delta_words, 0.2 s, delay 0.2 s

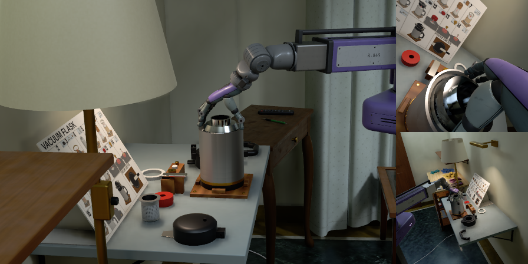R 45 498 1746, 0 100 0, -93 0 36, 93, tips 13 -17 118, 21 109 116, 5 113 119, -13 112 116, -28 107 94. Base. Camera 694, -1 28 96, 100 4 0

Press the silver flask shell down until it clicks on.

R left 1 up 25 tipaway 0t502502502i500500500m499495503l500500500 B500500500
